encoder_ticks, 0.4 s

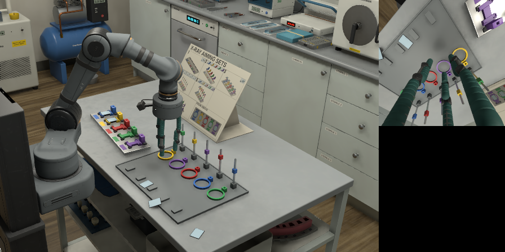R joints -55 92 20 98 -19 75 -62, 431 -68 84, -1 5 -100, -5 100 5, 51. Torso joints 685. Base. Camera -405 -1285 951, 54 70 -47, 80 -60 2
1419,3095,2279,3165,1836,2901,1343,51,685,0,0,2048

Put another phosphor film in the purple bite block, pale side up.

1550,3167,2363,3053,1817,2917,1429,51,686,0,0,2048
